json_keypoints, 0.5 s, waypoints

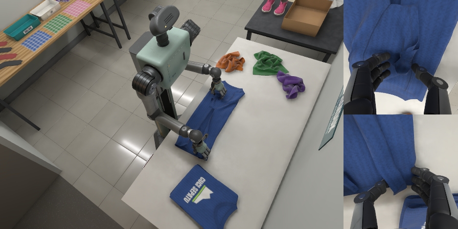R 421 -256 832, 12 0 -99, 99 -1 12, 48, tips 0 -33 145, 23 31 147, 0 32 147, -23 32 146. L 294 225 840, 12 -1 -99, -99 -1 -12, 48, tips 0 33 145, 23 -31 147, 0 -32 147, -23 -31 147. Base. Camera 741 -734 2266, -39 37 -84, 82 55 -14
{"right": {"points": [406.4, -256.0, 950.8, 387.5, -255.6, 827.6, 454.8, -256.2, 835.9], "thumb": [0.0, -33.5, 145.3], "index": [23.0, 31.1, 146.9], "middle": [0.0, 32.0, 146.8], "ring": [-23.0, 31.7, 146.4]}, "left": {"points": [279.4, 226.1, 959.3, 260.4, 225.0, 836.1, 327.5, 225.3, 844.3], "thumb": [0.0, 33.4, 144.7], "index": [23.0, -31.3, 146.6], "middle": [0.0, -31.8, 146.8], "ring": [-23.0, -31.1, 146.6]}, "base": [0.0, 0.0, 0.000]}

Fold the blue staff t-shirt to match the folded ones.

{"right": {"points": [432.6, -256.0, 952.8, 389.0, -254.6, 836.0, 456.4, -255.2, 830.4], "thumb": [0.0, -33.8, 145.2], "index": [23.0, 31.6, 147.3], "middle": [0.0, 32.4, 146.7], "ring": [-23.0, 32.1, 146.3]}, "left": {"points": [302.5, 226.1, 961.0, 262.0, 225.4, 843.0, 330.0, 225.6, 839.4], "thumb": [0.0, 33.9, 144.5], "index": [23.0, -32.2, 146.4], "middle": [0.0, -32.8, 146.5], "ring": [-23.0, -31.3, 146.8]}}
